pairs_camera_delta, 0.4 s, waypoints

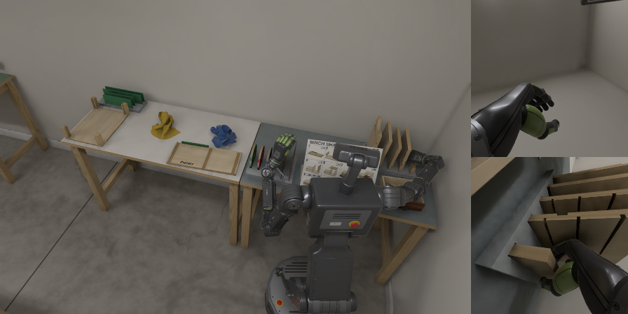R 1118 20 2053, 35 6 93, -86 -37 35, 29, tips 15 25 124, 24 69 125, 6 69 125, -10 40 66, -22 39 60. L 307 -92 1708, 69 -65 30, 16 54 83, 28, tips 15 -25 124, 22 -69 125, 4 -69 125, -13 -69 122, -28 -71 110. Base. Camera 1528, 1 -70 -71

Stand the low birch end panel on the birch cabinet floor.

R: position x=+1 y=-1 z=+3 rotation rx=+0.0 ry=+0.1 rz=+0.0 grip=+1 thumb thumb_x=+0 thumb_y=+0 thumb_z=+0 index index_x=+0 index_y=+1 index_z=+0 middle middle_x=+0 middle_y=+0 middle_z=+0 ring ring_x=+0 ring_y=+0 ring_z=+0 little little_x=+0 little_y=+0 little_z=+0 | L: position x=+0 y=+0 z=+0 rotation rx=+0.1 ry=+0.0 rz=+0.0 grip=-1 thumb thumb_x=+0 thumb_y=+1 thumb_z=+0 index index_x=+0 index_y=+0 index_z=+0 middle middle_x=+0 middle_y=+0 middle_z=+0 little little_x=+0 little_y=+0 little_z=+0
